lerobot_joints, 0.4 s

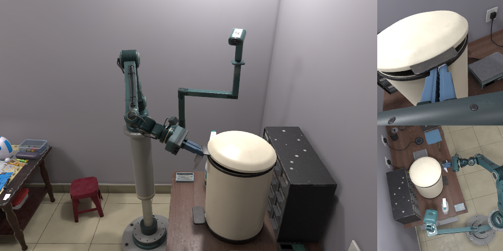R joints -9 33 103 -59 -3 -41, 486 315 1091, 26 90 -34, 96 -28 0, 3. Camera 1336 276 1681, -87 -1 -49, -1 100 0
{"j1.pos": -8.7, "j2.pos": 33.1, "j3.pos": 103.2, "j4.pos": -58.5, "j5.pos": -2.8, "j6.pos": -41.3, "grip.pos": 2}

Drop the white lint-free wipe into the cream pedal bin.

{"j1.pos": -11.5, "j2.pos": 26.4, "j3.pos": 94.9, "j4.pos": -56.6, "j5.pos": 3.3, "j6.pos": -27.7, "grip.pos": 0}
